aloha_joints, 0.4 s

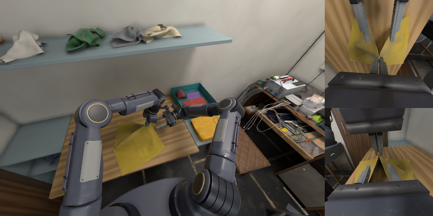R joints 37 67 27 79 28 71 49, 500 -112 920, -12 98 -18, 99 12 0, 50. L joints -24 68 25 66 -52 87 -28, 496 -51 950, -1 34 -94, -100 -1 1, 3. Torso joints 558. Base. Camera 51 -23 1571, 65 -19 -73, -28 -96 0
[-0.419, 1.186, 0.437, 1.144, -0.909, 1.515, -0.494, 0.02, 0.640, 1.170, 0.477, 1.373, 0.489, 1.239, 0.862, 0.46, 0.558, 0.000, 0.000, 0.000]

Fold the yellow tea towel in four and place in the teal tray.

[-0.420, 1.186, 0.437, 1.144, -0.909, 1.514, -0.493, 0.02, 0.587, 1.198, 0.487, 1.373, 0.481, 1.214, 0.874, 0.42, 0.558, 0.000, 0.000, 0.000]
